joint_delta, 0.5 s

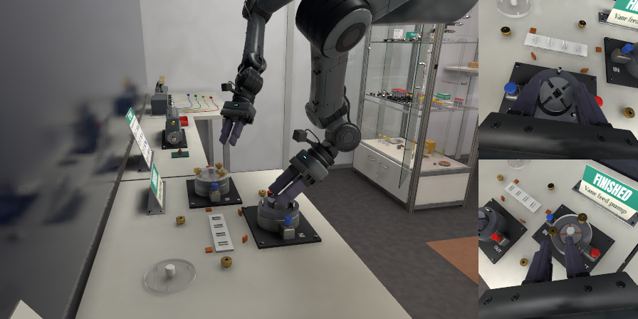R joints 7 80 -68 125 7 -22 -127, 330 -262 1006, 55 38 -74, 57 -82 0, 23. L joints 66 -7 -143 102 -52 -81 9, 313 4 934, 72 -19 -67, -25 -97 1, 53. Torso joints 639. Base. Camera 742 681 1299, -41 -85 -33, -90 43 -1

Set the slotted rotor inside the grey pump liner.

L500485480486517510505515 B500500500
